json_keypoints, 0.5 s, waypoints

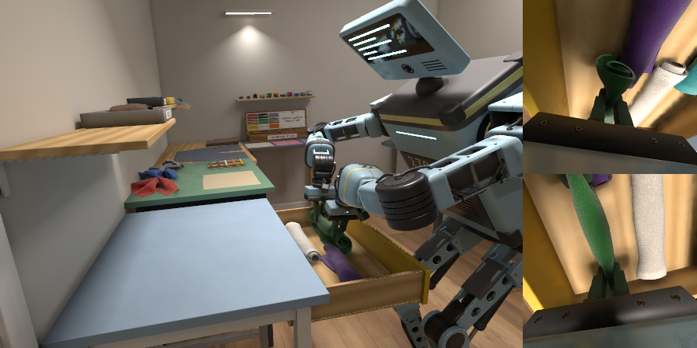R 387 -219 705, 10 8 -99, 99 0 10, 13. L 377 -83 705, 9 -26 -96, 100 1 9, 14. Base. Camera 776 780 1162, -17 -95 -25, -98 19 -5
{"right": {"points": [375.1, -228.5, 823.9, 370.6, -218.8, 703.2, 403.8, -218.8, 706.6]}, "left": {"points": [366.6, -52.0, 819.9, 394.5, -83.3, 706.2, 360.5, -83.5, 703.0]}, "base": [0.0, 0.0, 0.000]}

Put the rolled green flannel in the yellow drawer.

{"right": {"points": [372.8, -228.8, 810.0, 357.2, -218.9, 690.5, 387.8, -219.0, 690.4]}, "left": {"points": [362.5, -52.2, 806.3, 377.9, -83.7, 690.5, 346.5, -83.6, 690.5]}}
